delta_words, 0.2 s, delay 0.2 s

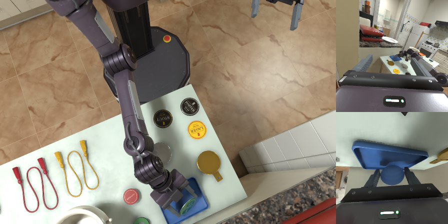R 52 917 -72, 53 68 -51, 69 1 72, 69. L 292 654 434, -22 7 -97, -96 -20 21, 110. Camera 1713, 0 97 25, 100 0 0

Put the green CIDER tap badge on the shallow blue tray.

R left 10 down 12 away 10 tipaway 15 tipleft 15 close 5 L down 1
